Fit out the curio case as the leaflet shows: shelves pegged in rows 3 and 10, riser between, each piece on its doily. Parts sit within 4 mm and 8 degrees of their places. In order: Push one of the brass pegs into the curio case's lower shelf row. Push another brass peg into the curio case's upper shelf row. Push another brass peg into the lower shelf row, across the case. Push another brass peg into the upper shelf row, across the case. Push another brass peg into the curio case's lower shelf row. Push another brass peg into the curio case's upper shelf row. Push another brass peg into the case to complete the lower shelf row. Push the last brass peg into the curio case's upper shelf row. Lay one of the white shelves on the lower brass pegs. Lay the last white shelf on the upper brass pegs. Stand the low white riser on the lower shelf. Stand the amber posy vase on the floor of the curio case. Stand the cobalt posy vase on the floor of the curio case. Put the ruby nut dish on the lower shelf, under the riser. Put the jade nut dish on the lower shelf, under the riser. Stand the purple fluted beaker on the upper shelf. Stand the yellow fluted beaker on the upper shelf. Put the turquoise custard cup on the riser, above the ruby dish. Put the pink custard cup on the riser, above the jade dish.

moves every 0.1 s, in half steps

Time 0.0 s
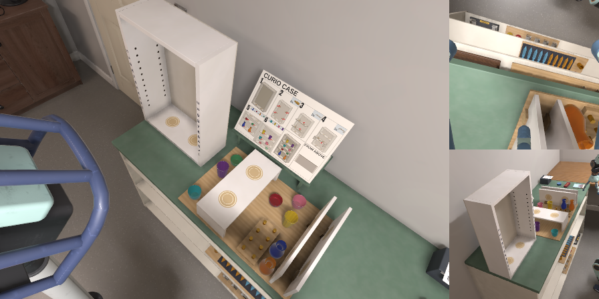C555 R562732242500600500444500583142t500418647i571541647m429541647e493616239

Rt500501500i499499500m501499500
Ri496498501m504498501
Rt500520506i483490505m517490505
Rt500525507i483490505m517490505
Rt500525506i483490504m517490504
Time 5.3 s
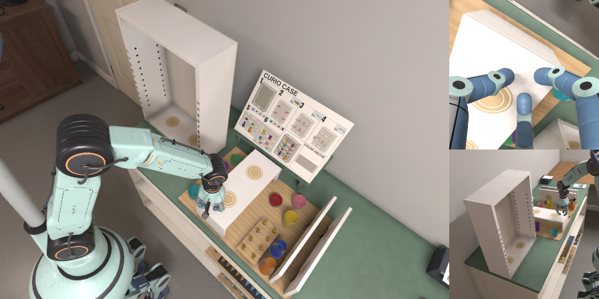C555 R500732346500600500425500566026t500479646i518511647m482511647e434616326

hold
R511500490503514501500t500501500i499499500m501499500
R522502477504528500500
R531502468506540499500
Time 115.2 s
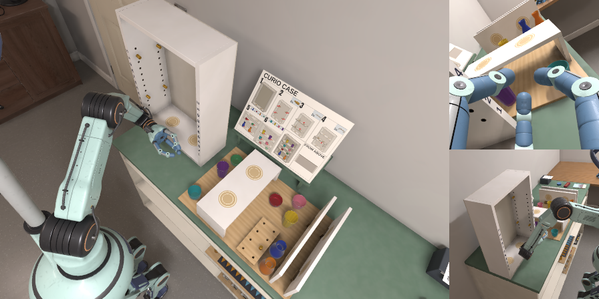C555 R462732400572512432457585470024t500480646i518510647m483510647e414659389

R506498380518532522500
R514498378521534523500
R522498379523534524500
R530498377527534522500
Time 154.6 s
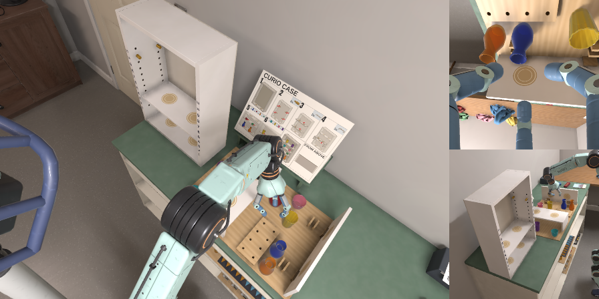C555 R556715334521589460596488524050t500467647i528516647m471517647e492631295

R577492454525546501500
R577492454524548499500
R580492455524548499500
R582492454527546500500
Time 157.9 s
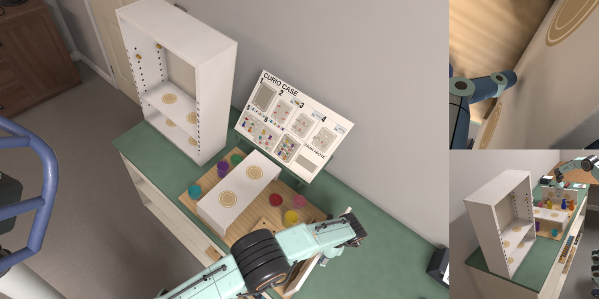C555 R600749310500600500574500433029t500485645i522513647m477513647e527651281

Rt500518494i498498500m504498499
Rt500517494i497498500m505497499
Rt500516493i497495499m505494498
Rt500517493i496492498m505491497
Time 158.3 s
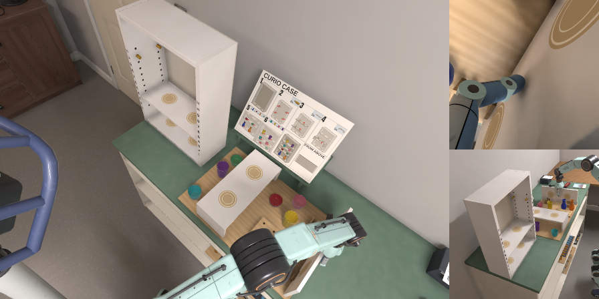C555 R600749311500600500575500433024t500493645i522516648m478516647e527651281

Rt500518491i496488496m505488496
Ri495485495m505484495
Ri496483494m505483494
hold
R501500497
R501488497
R502472499
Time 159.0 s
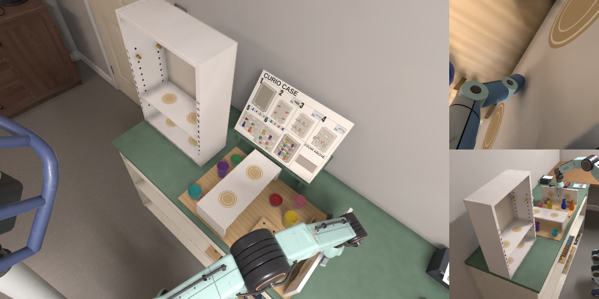C555 R600749310500600500574500433024t500493646i522515647m479515647e526650280

R499450498500500500500
R496432497
R495416496
R492410493
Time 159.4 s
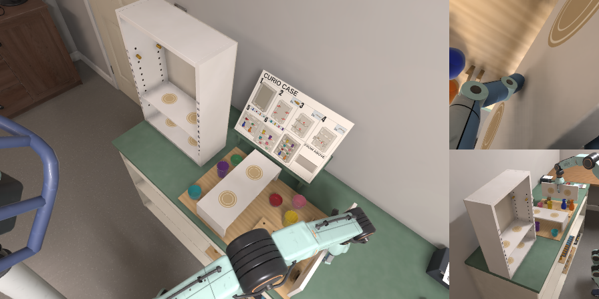C555 R600735310500600500574500433024t500492646i522514646m479514647e523645279

R480408492497494499500
R465412493494486501500
R445428497489474501500
R426440500484464499500
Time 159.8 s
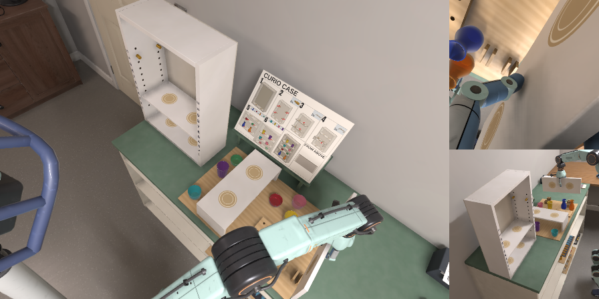C555 R592717308500600496581497442024t500492646i522514646m479514647e514635277

R410450503480456501500
R403458504479452502500
R403462507476450501500
R402464510476448501500
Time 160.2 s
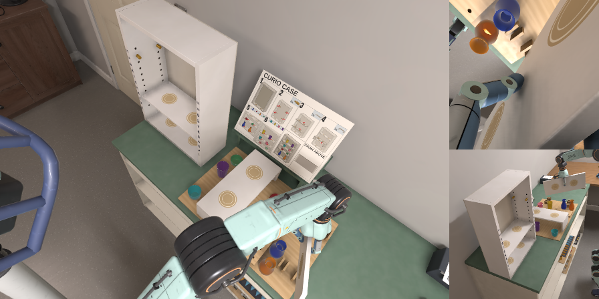C555 R572708309505598481596490475024t500492646i522514646m479514647e498624276

R404466511479448502500
R405466512479448502500
R409468515477450503500
R409468515477450503500
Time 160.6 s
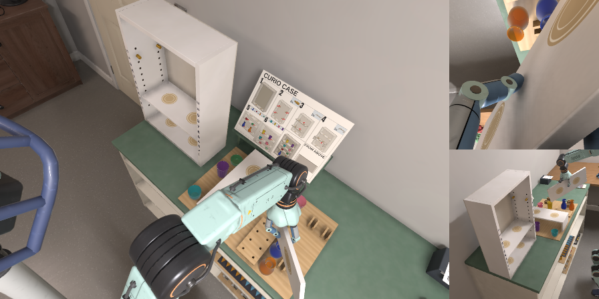C555 R552701311515594469598490515024t500492646i522514646m479514646e482616273

R412470516477450503500
R415472518476452501500
R414472521476450501500
R416472520477450503500
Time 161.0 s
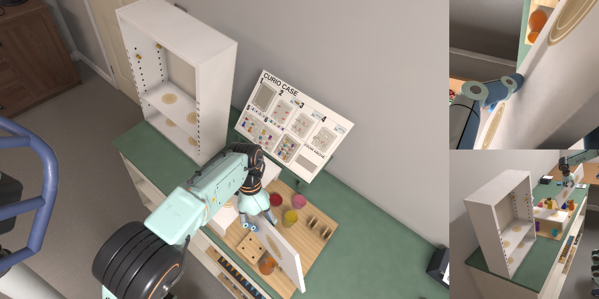C555 R534695314528587460585496552024t500492646i522514646m479514646e472612269

R417474522476452501500
R421476525476452501500
R421478526476452501500
R423480526475454499500
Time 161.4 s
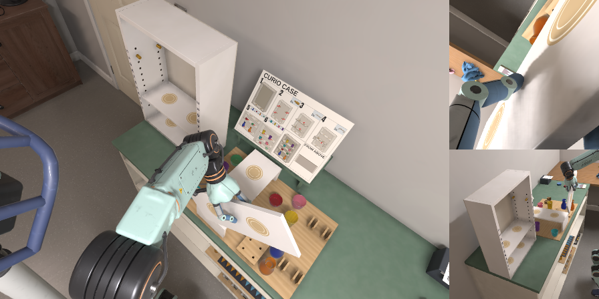C555 R516689319544580458560508579024t500492646i522514646m479514646e467611266

R422480528473452500500
R424480532473452500500
R427482533472452498500
R430484534473454496500
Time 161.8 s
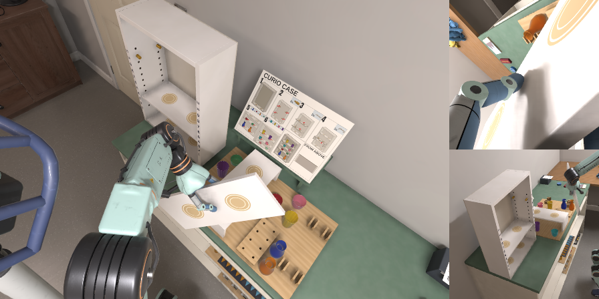C555 R500685326560571462528525592024t500492646i522514646m479514646e464611267

R432486534473454496500
R433486536473454496500
R434486538472454494500
R435488540471454492500
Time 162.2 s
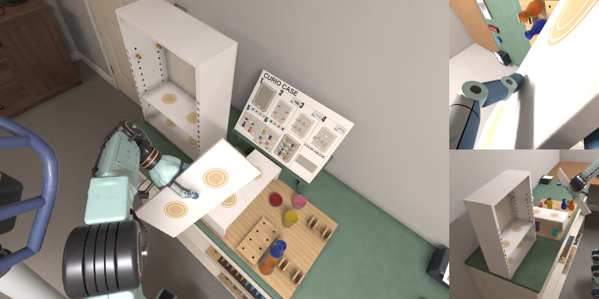C555 R486681334575561473497544590024t500492646i522514646m479514646e460612272

R436490542471454492500
R439490540473456491500
R441490543472456489500
R448492542474458489500
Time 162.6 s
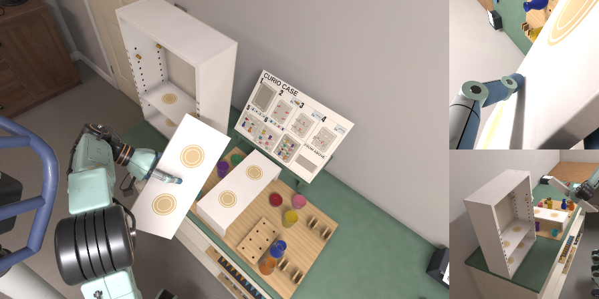C555 R472679344586550489472563572024t500492646i522514646m479514646e454614278

R465496529484472490500
R487498509494490496500
R500498500
hold
